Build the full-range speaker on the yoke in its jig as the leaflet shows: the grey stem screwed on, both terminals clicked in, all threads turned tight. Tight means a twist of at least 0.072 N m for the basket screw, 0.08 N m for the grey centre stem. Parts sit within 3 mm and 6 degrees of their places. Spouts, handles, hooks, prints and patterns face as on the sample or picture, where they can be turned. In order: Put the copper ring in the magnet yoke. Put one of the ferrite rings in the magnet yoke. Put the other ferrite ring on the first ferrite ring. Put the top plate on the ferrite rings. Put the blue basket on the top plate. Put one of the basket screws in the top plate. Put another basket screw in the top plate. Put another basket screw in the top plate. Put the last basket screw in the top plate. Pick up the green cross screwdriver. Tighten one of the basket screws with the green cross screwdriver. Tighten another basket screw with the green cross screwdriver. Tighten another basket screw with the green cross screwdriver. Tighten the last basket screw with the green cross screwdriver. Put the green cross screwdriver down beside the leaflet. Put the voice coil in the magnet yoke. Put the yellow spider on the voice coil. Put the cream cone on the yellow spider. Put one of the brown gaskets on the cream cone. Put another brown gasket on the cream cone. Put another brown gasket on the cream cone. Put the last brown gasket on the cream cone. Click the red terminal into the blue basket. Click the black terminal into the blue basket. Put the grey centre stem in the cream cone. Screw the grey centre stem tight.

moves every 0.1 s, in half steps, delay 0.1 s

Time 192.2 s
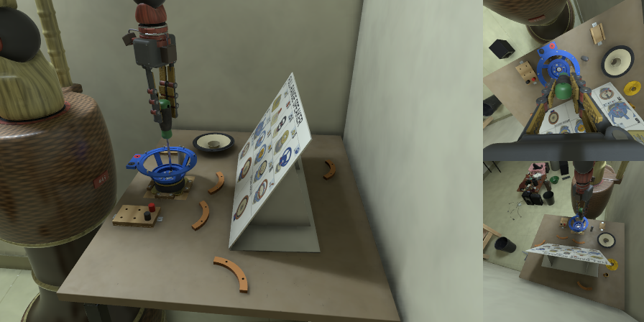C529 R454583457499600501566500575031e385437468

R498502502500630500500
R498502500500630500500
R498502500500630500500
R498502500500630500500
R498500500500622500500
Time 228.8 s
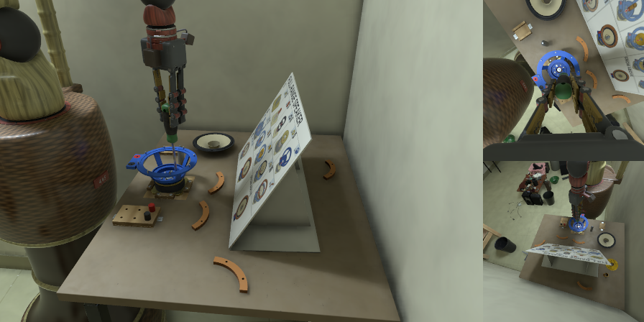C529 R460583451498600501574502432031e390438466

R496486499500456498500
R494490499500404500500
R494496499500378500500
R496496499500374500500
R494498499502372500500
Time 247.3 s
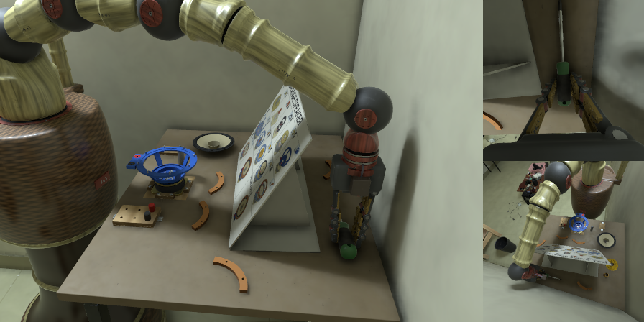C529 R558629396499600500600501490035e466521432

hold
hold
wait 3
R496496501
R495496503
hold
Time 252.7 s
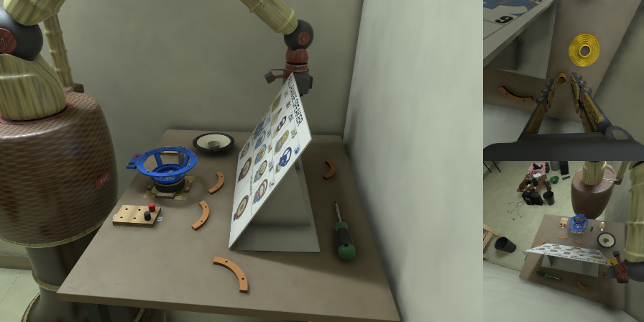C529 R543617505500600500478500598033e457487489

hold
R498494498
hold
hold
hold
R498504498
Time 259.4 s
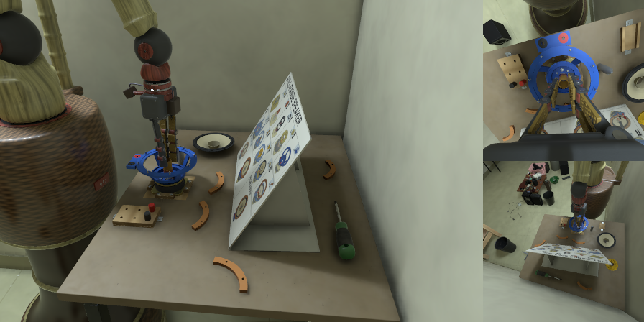C529 R454613452499600500529500596022e405451463

R498506498
R498512498
R498518498
R498518500
R498516500
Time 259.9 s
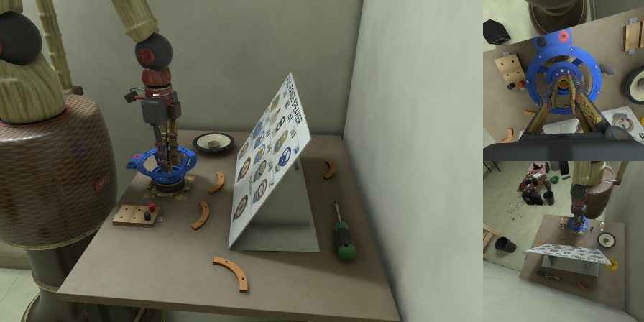C529 R454616452498600500529500596022e409454462

R496512499
R496506499
hold
R498498500
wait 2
R498498498500500500508
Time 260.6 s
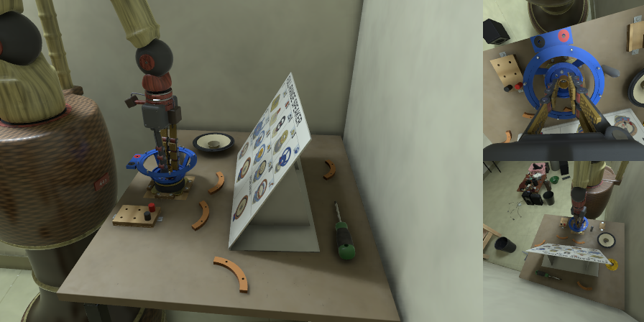C529 R454618452499600500529500596022e410455461

hold
hold
hold
hold
hold
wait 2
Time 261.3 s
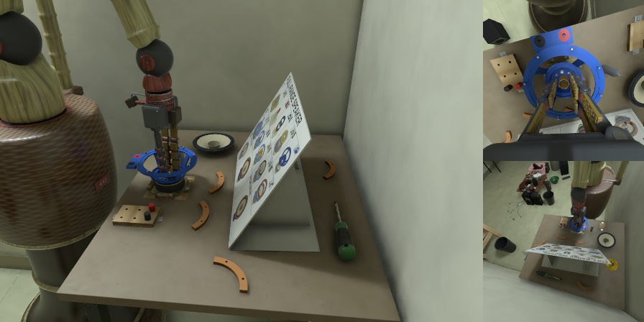C529 R454618452499600500529500596030e410455461

R498484500
R498468500
R501446504
R508434512500498500510
R532438537500492500500
R552454561502486500500
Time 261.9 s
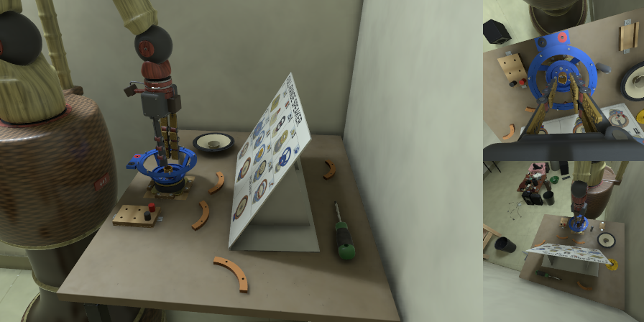C529 R455608454499600500528500596030e402449465

R568476580502484500500
R575492586502484500500
R575502588502482500500
R573504587502482498500
R573502587502482498500
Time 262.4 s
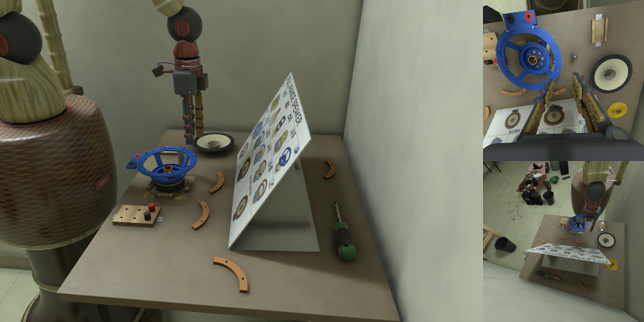C529 R473604474498600500514501599040e412452474

R573502587502482498500
R575502588502482498500
R575502588502482498500
R575502588503482496500
R576502584503482496500
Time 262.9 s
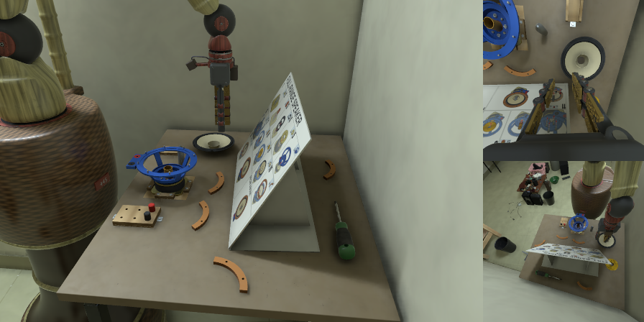C529 R492605496498600499498501600040e425459484

R581504575502482498500
R590508564502482498500
R597520549502482498500
R595532536501482496500
R573556522501488496500
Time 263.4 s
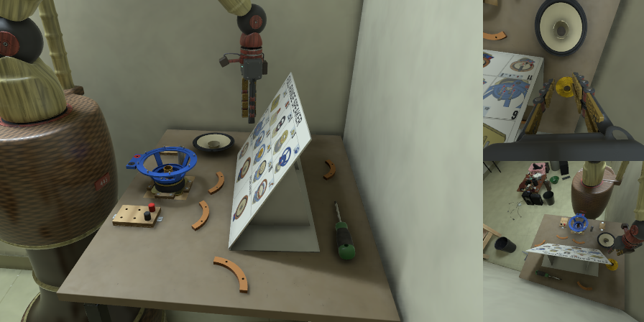C529 R515609513498600500483500599040e441472493

R544574513
R518568503502498498500
R504546499
R499520496
hold
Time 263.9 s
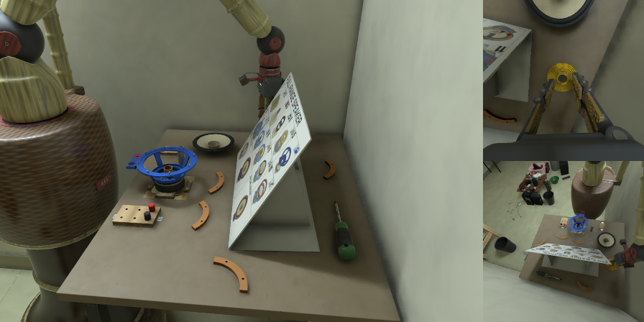C529 R523624516499600500478499598040e449483495

hold
hold
R498504498
R500512498
R500518498
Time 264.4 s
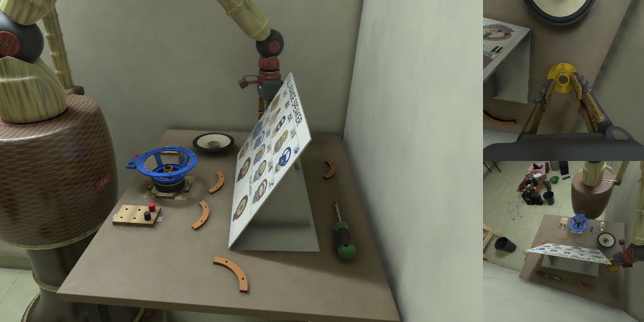C529 R524625516499600501479499598040e449484495

R500518498
R498514498
R496510499
R496504499
hold
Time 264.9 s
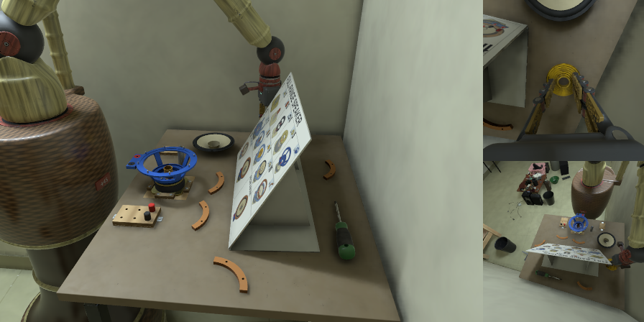C529 R524630516499600501479499598040e451487495

hold
R498496498500500500487
hold
hold
R496496499
hold
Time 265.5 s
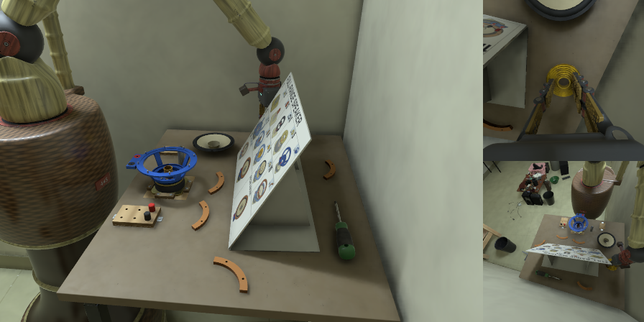C529 R524630516499600500479499598033e451487495

hold
hold
hold
R498482500
R496462499
R493430497
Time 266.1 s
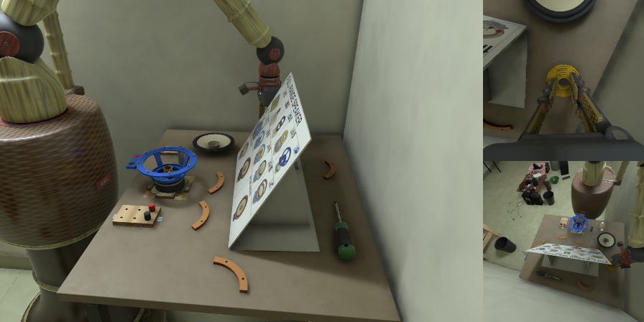C529 R524627516499600500479499598029e450485495

R483408495
R459400488500506500500
R435414479500512500500
R411442467500514502500
R399468454500516502500
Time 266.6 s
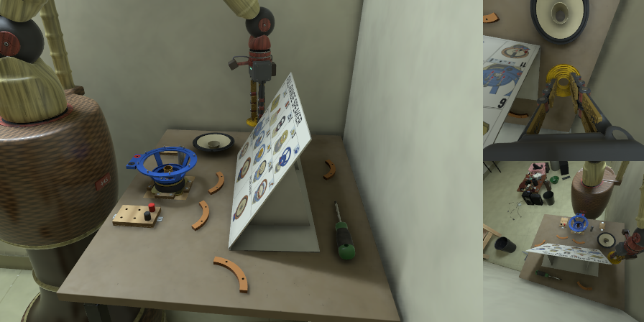C529 R512607512500600501485499599029e436467491

R400486438500518502500
R408490425500520502500
R415490414499520504500
R417492411499518504500
R422492410500518502500
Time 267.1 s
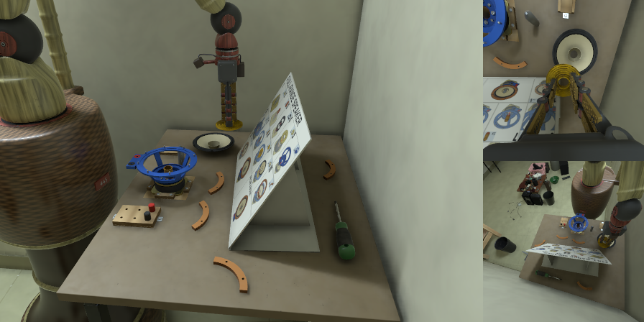C529 R489604493500600501501499600029e421456481

R420494409498518502500
R422492410498518502500
R420492409498518502500
R420492407500518502500
R422492408500518502500
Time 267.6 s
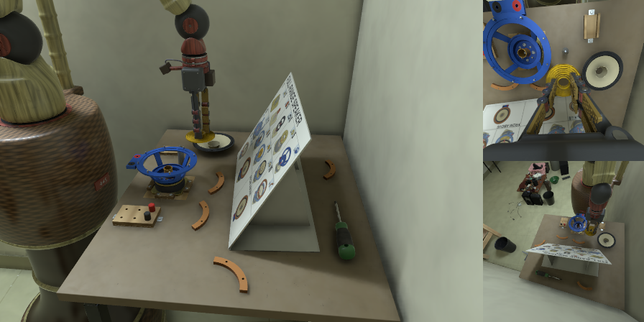C529 R470603471499600501517499599029e407450471

R422496408498520502500
R425502414498520502500
R441524434498514502500
R463546458
R483552481
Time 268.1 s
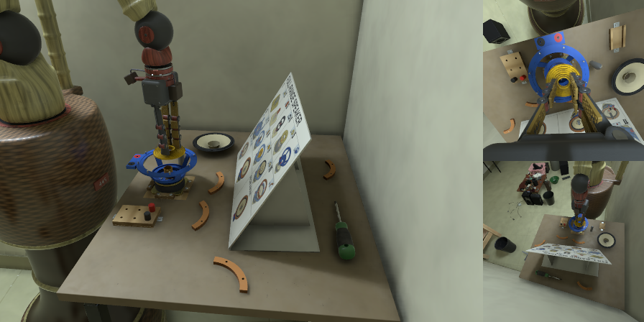C529 R454607453499600501529499596029e402449463

R495540493
R498518500
R496504499
hold
hold
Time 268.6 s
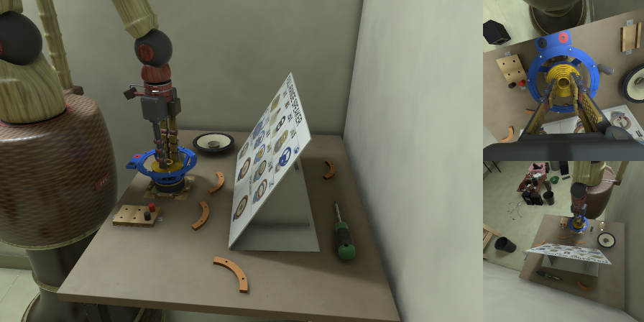C529 R453613452498600501529500596029e406452462

hold
R500500498
hold
R498506500
R496510499
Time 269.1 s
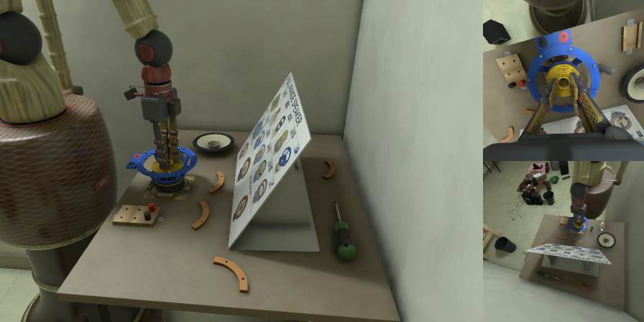C529 R454614452498600501529500596029e407452462

R496516499
R498516498
R496522499
R494526501
R494528501
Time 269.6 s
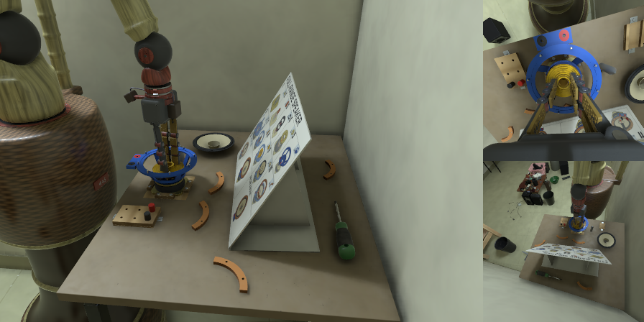C529 R454615452500600500529500596029e408453462

hold
hold
hold
R487510504
R487496504
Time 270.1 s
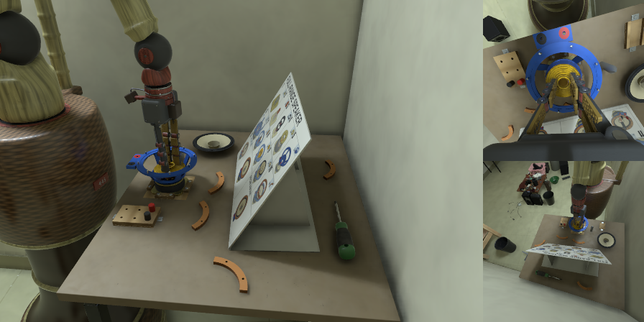C529 R455615452500600500529500596029e408453462

R491492502504500503500
hold
hold
R496498497
R498502498
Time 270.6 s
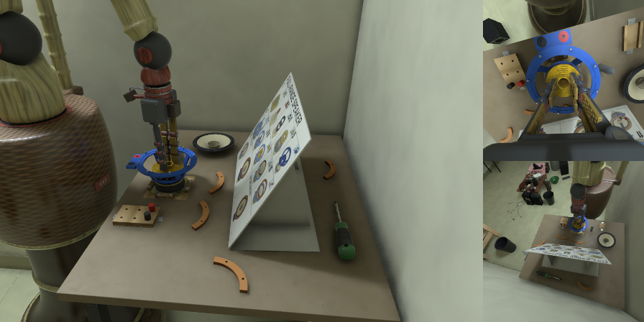C529 R454615452499600501529499596029e407453462

R498508498
R498512500
R498512500
R498512500
R496510499
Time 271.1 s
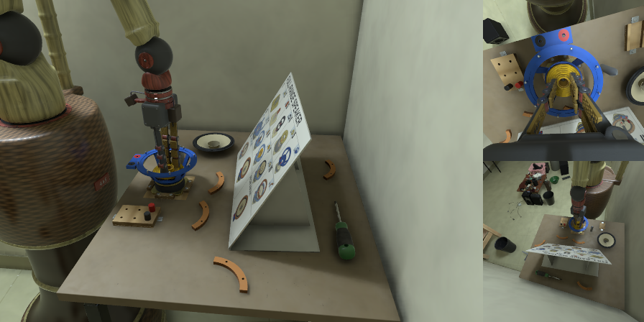C529 R454618452499600501529499596029e410454461

R496506499
hold
hold
R496486499
R496472499
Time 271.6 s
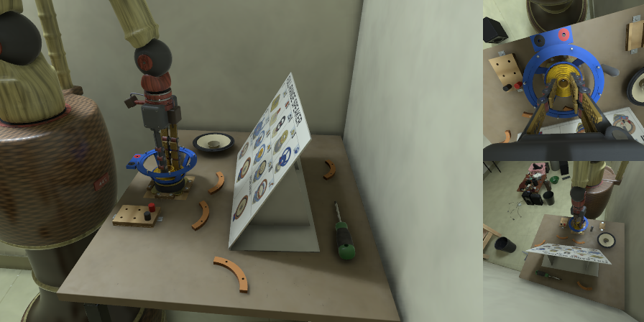C529 R454618452499600501529499596029e409454461

R498472500
R498484502
R498496500
R500500500
R498504498
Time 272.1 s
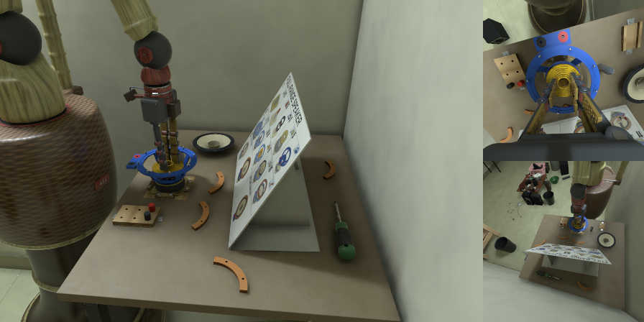C529 R454615452499600501529499596029e407453462

R498508500
R498514500
R496520499
R498526500
R498530500
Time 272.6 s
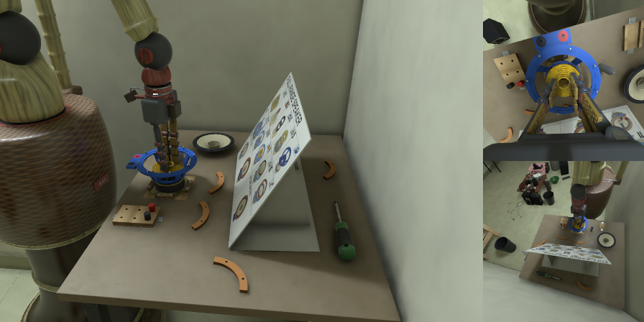C529 R454615452499600501529500596029e408453462

hold
hold
R496512501
R496496501
R494492499
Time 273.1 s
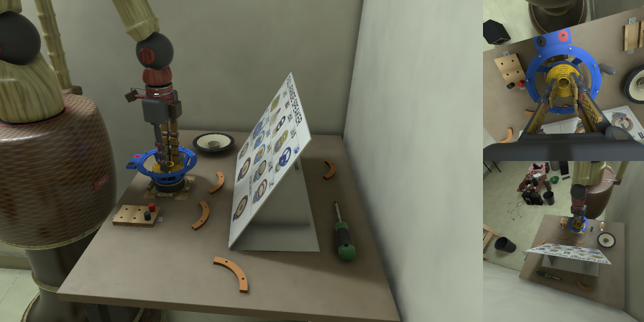C529 R454615452498600501529500596029e408453462

R493492497501500496500
R491494496
R494498497
R498504500
R500508500
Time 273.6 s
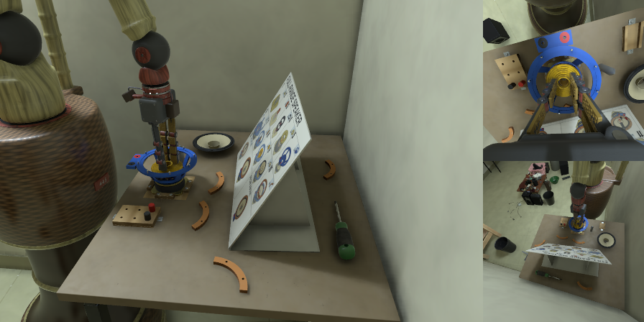C529 R453615452500600501529499596029e407453462

R498512500
R496516497
R496512497
R498510500
hold
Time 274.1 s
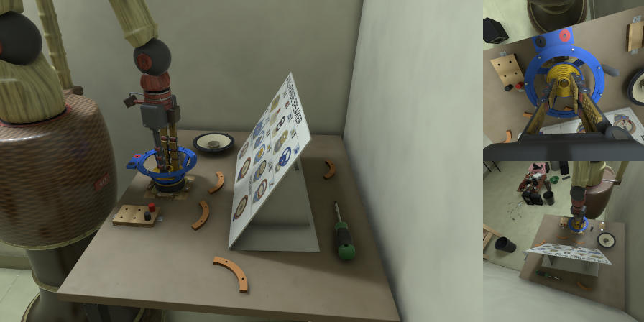C529 R454618452500600501529499596029e409454461

hold
hold
R496486499
R498470500
R500470500
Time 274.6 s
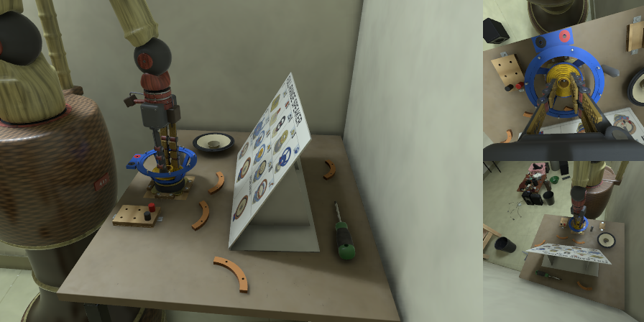C529 R454616452500600501529499596029e408453462

R502484500
R500498500
hold
R498504498
R498508500
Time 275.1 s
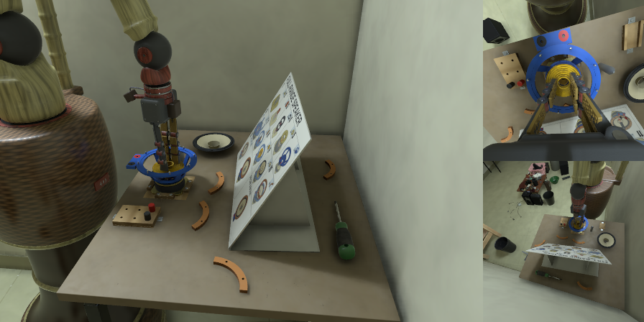C529 R454615452500600501529499596029e407453462

R496512499
R496518499
R496524499
R496528499
R496530499
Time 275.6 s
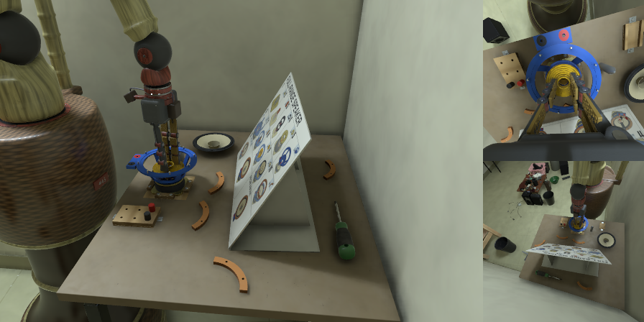C529 R454615452500600501529499596029e408453461

hold
hold
R496510499
R496496501
R494492501
R489492502
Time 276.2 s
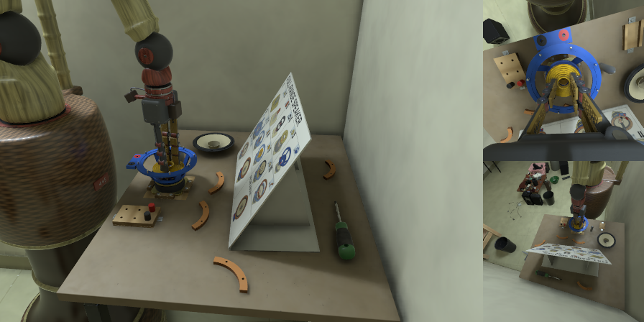C529 R455615452499600501529499596029e407453462

hold
R494498501
R498504500500500498500
R498510498
R498512498
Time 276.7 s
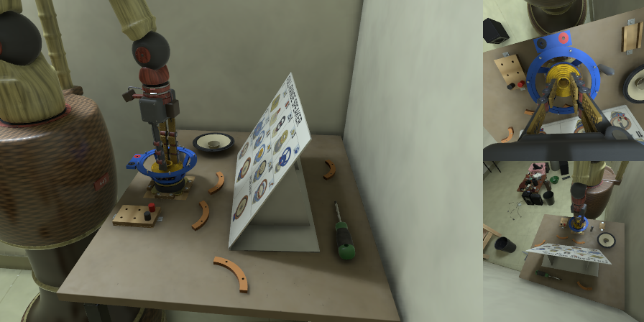C529 R454615452500600501529499596029e407452462

R496518499
R496522501
R496528501
hold
hold
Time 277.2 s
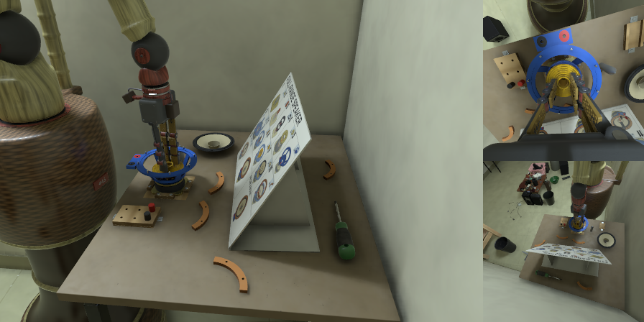C529 R454615451502600500529500596029e407453462

hold
hold
hold
hold
hold
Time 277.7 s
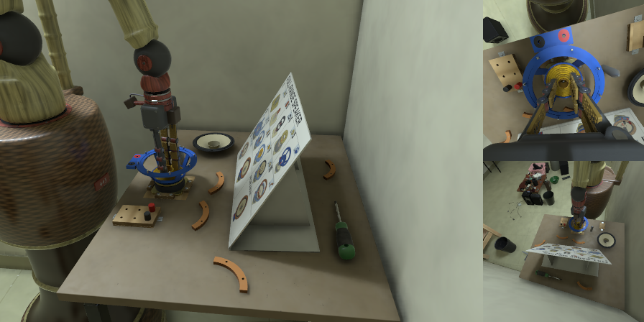C529 R454619452500600501529499596029e410455461

R498496500
hold
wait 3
R498498500500500500508
hold
hold
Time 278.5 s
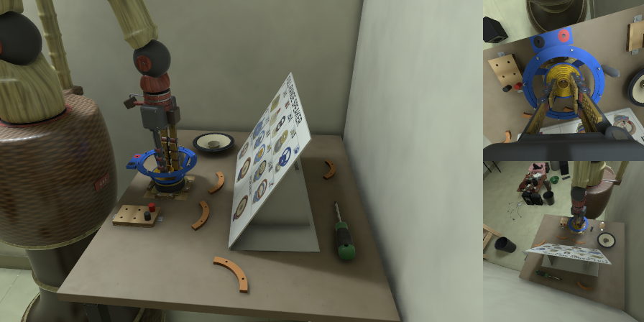C529 R454619452500600501529499596029e410455461

hold
hold
hold
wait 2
R498484498
R500470500
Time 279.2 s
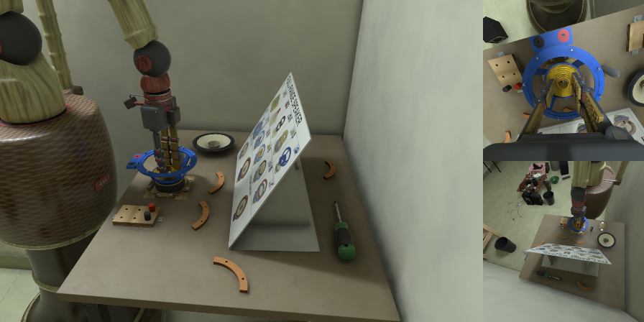C529 R454618452500600501529499596037e409454461

R501450504
R505438515500500500511
R521436541500498498500
R534444568501494496500
R545466586502486490500
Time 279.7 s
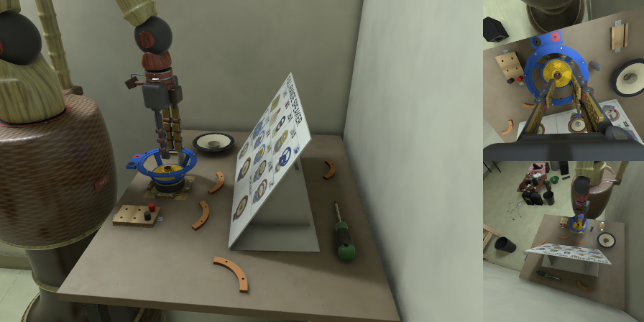C529 R458605460502600501527499596037e400448467

R549484595503478484500
R549500597505476485500
R549506597505478485500
R549512597503480486500
R551514597503480484500
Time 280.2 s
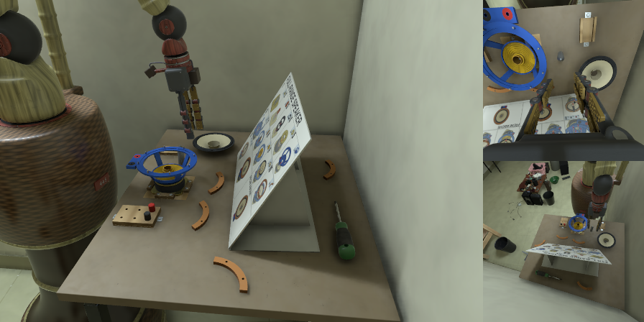C529 R471604484514599503509496599048e403449476

R549520597501478482500
R546528592501478482500
R538542580502484488500
R531554563
R517552538
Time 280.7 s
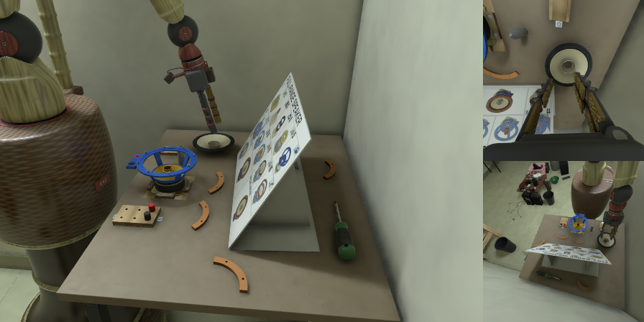C529 R482613505523597506495496600048e414456486

R507538516
R498516502
R494504499
R496498499
hold
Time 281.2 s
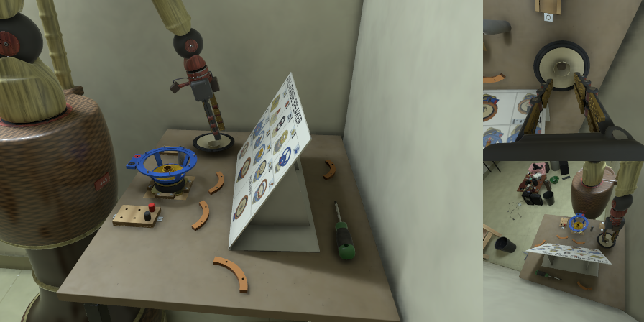C529 R483619507523597506495495600048e418460488

hold
hold
R496508497
R496518497
R496526497
